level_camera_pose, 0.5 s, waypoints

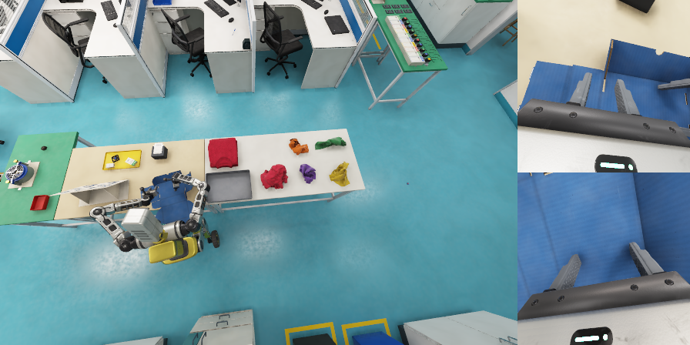R -731 1664 460, -41 91 -13, -30 0 95, 84. L -890 1604 419, -20 68 71, 96 0 27, 40. Base. Camera 1682, 3 94 34, 100 -4 0
R317916365459591487470500595084 L277901355480568571596500527040 B500500500

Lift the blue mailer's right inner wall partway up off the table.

R318920366461591488472500596084 L270899350491588547596495528040
